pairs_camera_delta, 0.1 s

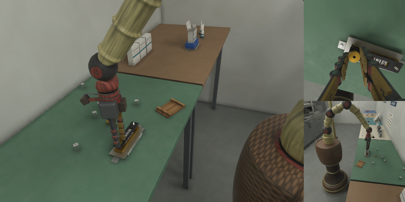R -119 133 789, 6 83 56, 5 -56 83, 25. Base. Camera 618, -7 -82 -57

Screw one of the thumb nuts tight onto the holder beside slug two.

position x=+0 y=+1 z=+2 rotation rx=+0.0 ry=+0.4 rz=+0.2 grip=+11 | base forward=+0 left=+0 turn_left=+0.0
